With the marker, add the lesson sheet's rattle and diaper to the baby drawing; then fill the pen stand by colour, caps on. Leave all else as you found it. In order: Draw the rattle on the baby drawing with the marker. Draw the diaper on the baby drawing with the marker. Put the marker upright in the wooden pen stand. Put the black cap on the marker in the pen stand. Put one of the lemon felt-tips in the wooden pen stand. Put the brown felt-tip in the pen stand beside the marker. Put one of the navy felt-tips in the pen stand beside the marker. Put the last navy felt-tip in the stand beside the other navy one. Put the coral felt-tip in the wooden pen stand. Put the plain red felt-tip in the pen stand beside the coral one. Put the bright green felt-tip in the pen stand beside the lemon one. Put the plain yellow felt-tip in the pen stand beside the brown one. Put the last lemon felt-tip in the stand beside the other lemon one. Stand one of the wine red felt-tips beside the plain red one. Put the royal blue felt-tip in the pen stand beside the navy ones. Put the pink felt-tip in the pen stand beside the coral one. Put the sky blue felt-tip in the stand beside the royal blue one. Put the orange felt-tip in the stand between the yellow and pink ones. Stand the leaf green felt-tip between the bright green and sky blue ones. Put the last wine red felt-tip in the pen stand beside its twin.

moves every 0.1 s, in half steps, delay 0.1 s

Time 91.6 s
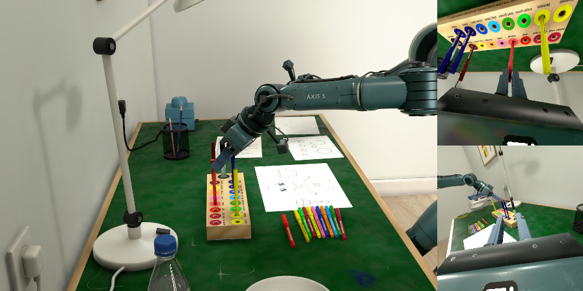C520 R534611635441500419419500559026e634622709 L494622541441578523459496409014e590571491

hold
L503496500
L509488497
L524480494497502497500
L548474493490506493500
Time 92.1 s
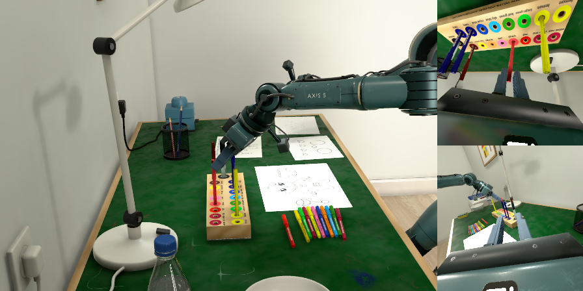C520 R534611635441500419419500559026e634622709 L497620540442578522458495409014e592569489

L571476499479512487500e520466484
L589488504468520478500e517456495
L585504508461526471500
L566516512457528469500
L548526513453530467500
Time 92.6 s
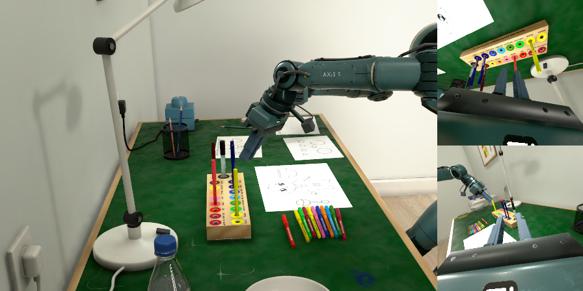C520 R534611635441500419419500559026e634622709 L515617541459591509443482420014e594561490

L538530514450532465500
L532532514450532465500
L529534514452532466500
L526532514453530467500e466504587
L528530515452530466500e470508594
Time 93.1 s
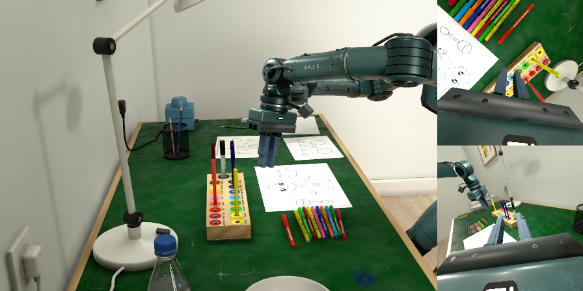C520 R534611635441500419419500559026e634622710 L525626544487596474416475451014e584560511

L529532516452532466500e473518594
L528532515453532467500e476528591
L525536512453530467500e483536587
L521542505456528470500
L514542498463524475500
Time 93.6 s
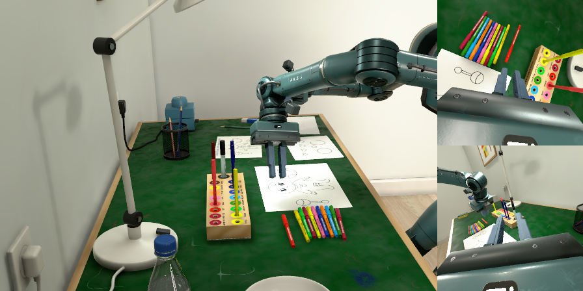C520 R534611635441500419419500559026e634622709 L532636548502574433401492489014e578568534

L506536492474518484500
L500524492486510491500
L500512494494504497500
hold
hold
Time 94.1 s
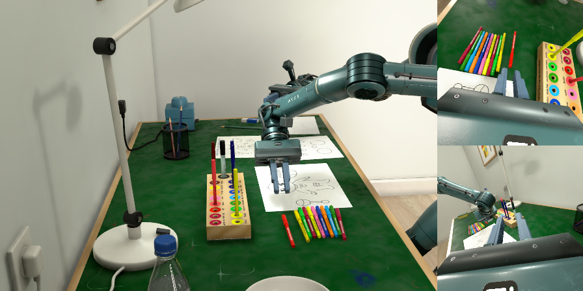C520 R534611635441500419419500559026e634622709 L533641546502564423400500498014e578574540

hold
L500504494
L499510484
L498520472500498500500
L498528463
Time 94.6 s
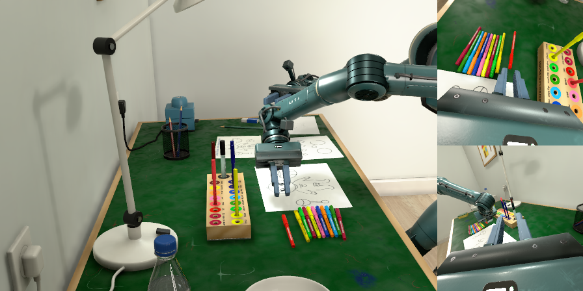C520 R534611635441500419419500559026e634622709 L533644543502564423400500497014e577575537

L498530460
L500528462500498500500
L501522469
L499516476
L500510486
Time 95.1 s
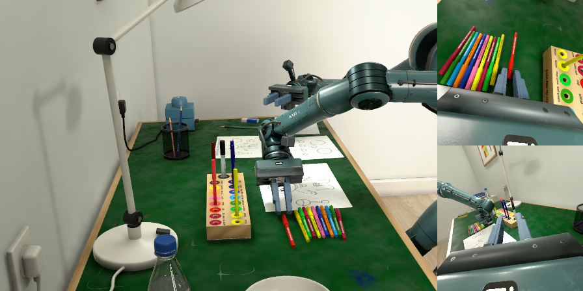C520 R534611635441500419419500559026e634622709 L532651534503564423400500496014e577578531

L500506492e499510490
Le500510489
hold
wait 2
L500500500
L500500500500500500486
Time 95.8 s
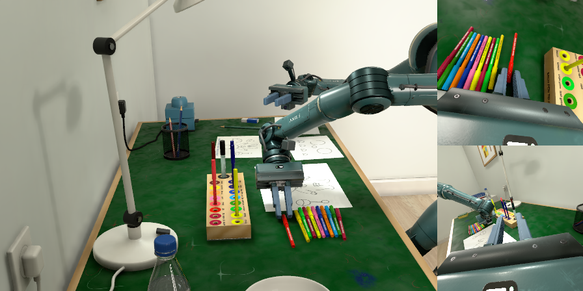C520 R534611635441500419419500559026e634622710 L532651533503564423400500496014e577579530

hold
hold
hold
L500498500
L500490500
L499478501501498501500
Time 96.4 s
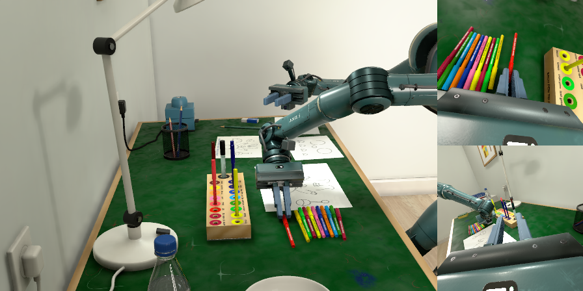C520 R534611635441500419419500559026e634622710 L532650533503564423400500496008e577579529

L488460508511494506500
L475444515521486513500
L463432521535478522500
L455430526544472530500e510454466
L454430521547468533500e514454459
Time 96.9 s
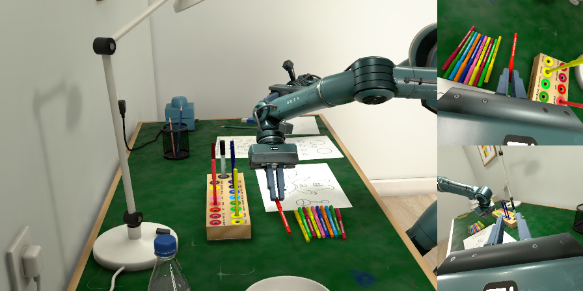C520 R534611635441500419419500559026e634622710 L526637537502578438402489483008e579569523

L457430518548468534500
L461432512550468533500
L466436507550468533500
L473440503550468533500
L479444501549470531500
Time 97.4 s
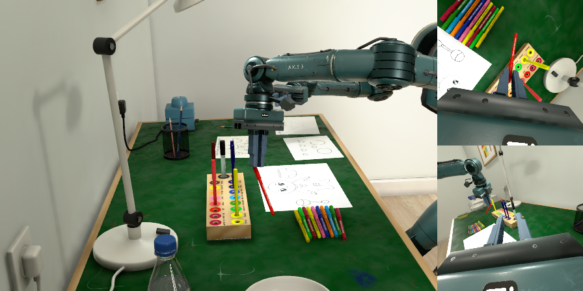C520 R534611635441500419419500559026e634622709 L516619540487597478419477447008e584561507

L483448497549470531500e542486422
L486452494550468533500e545498419
L478466488547470533500e543510426
L462480478544472530500e534524440
L442496470540476525500e518532461
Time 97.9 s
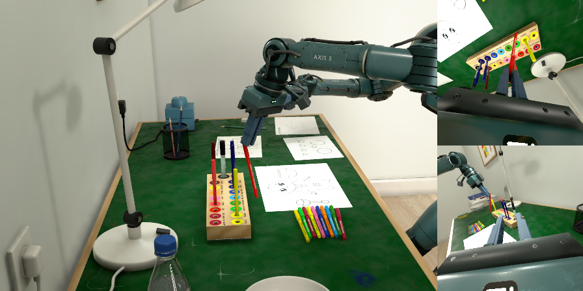C520 R534611635441500419419500559026e634622710 L509607538456588516446489416008e595562487

L429510465535478522500
L440512471524484516500
L461510482512490510500
L480504491505496506500
hold
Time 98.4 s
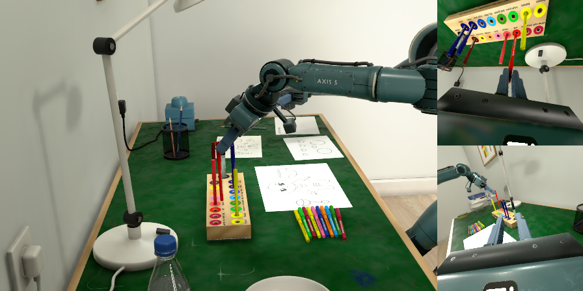C520 R534611635441500419419500559026e634622709 L497608532443578526458500409008e595569485

hold
hold
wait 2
L500512503
L498522504501500501500
L496524504
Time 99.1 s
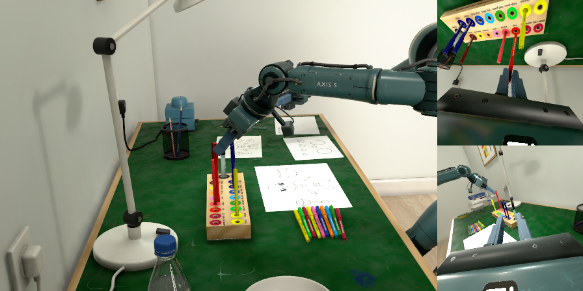C520 R534611635441500419419500559026e634622709 L496610532443578526458500409008e595570485

L493520501
L490518504
L489516505
L493514504
L500514500
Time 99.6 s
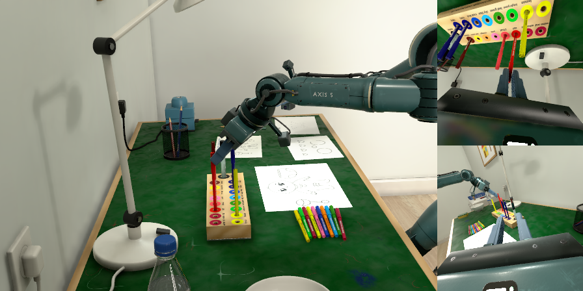C520 R534611635441500419419500559026e634622709 L494616533442577527458500409008e593573486

L503518500
L503524500
L501526499
L501522499
L501514499
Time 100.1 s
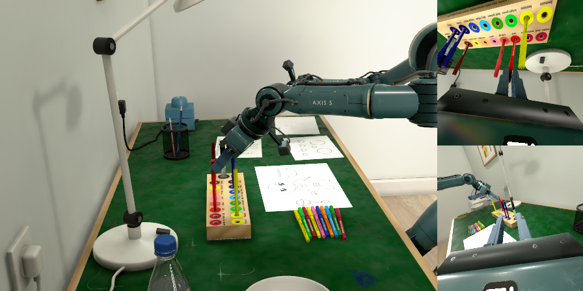C520 R534611635441500419419500559026e634622709 L494621533442577527458500409008e593575486

L500504500
hold
hold
L500500500500500500510
L500500500500500500506
hold
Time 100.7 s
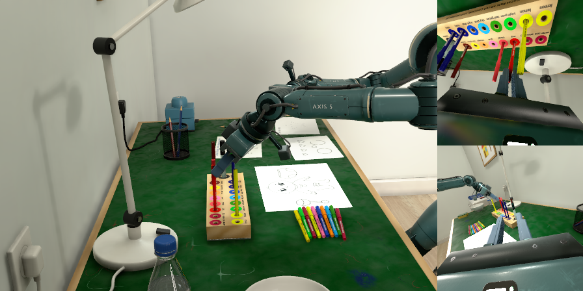C520 R534611635441500419419500559026e634622709 L495622533442577527458500409017e593575485

hold
L503494500
L506486497e503486497
L514472495497502497500
L527458494493504496500
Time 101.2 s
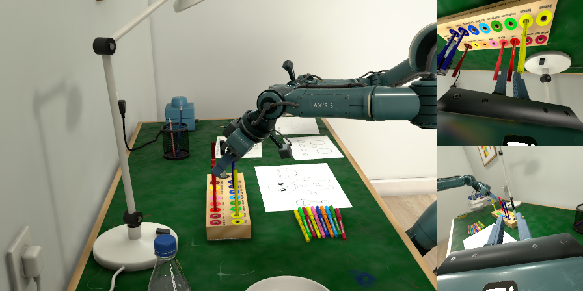C520 R534611635441500419419500559026e634622709 L496619532443578527458500409014e594573485

L540454498485510490500
L554462507471518481500
L564470519458526473500
L569478523453530467500
L567494528452532466500e476458553
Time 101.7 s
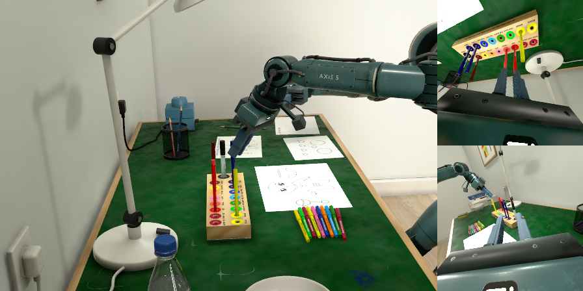C520 R534611635441500419419500559026e634622709 L511609535462592511441485421014e594563488

L564516533450532467500e470464564
L561536539449532466500e465478574
L558550541449532466500e459490585
L555556541449532466500
L555558544449532466500
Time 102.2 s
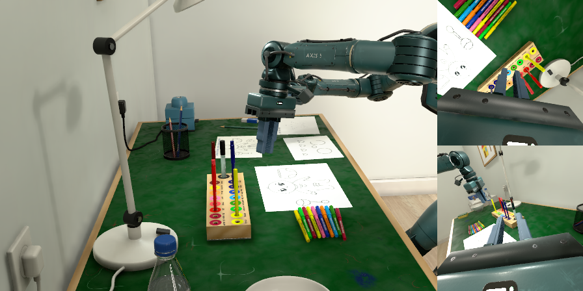C520 R534611635441500419419500559026e634622710 L527619545489595472415477453014e585558508

L555558544450532465500
L554558546452532466500
L550560538451532469500
L542564527453530470500
L529558514461524473500
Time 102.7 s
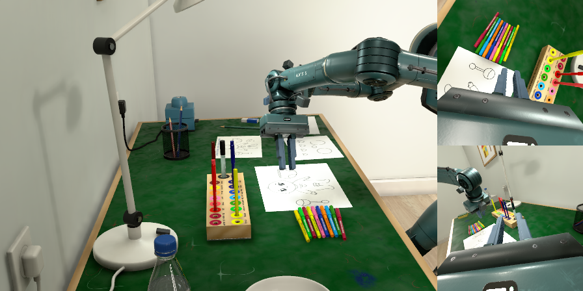C520 R534611635441500419419500559026e634622710 L539633554502577436402490485014e578568534

L516544499474518481500e497534549
L506526495486510491500
L500510497494504497500
L500504500
hold
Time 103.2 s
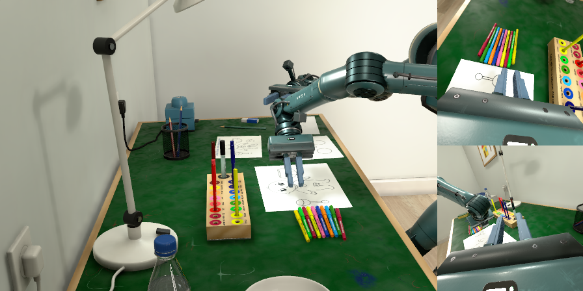C520 R534611635441500419419500559026e634622710 L542641555503564423400500497014e578574542

hold
L500508494
L500518486
L502532479
L502540473
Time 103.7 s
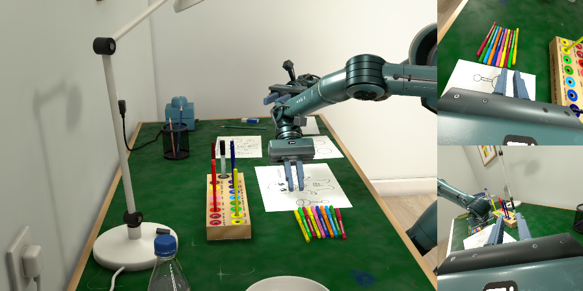C520 R534611635441500419419500559026e634622710 L542645552503564423400500497014e577575540

L502536470
L502526468
L501512466
L501504469
L499500476
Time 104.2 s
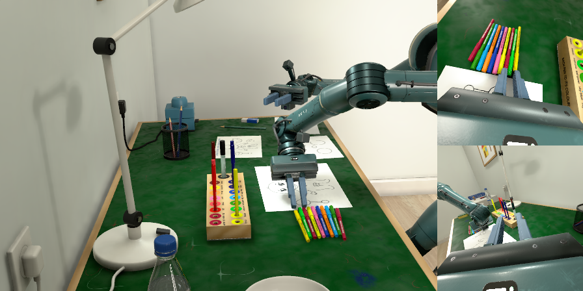C520 R534611635441500419419500559026e634622709 L543651544502564423400500497014e577577533

L499500484
L500500492
hold
hold
hold
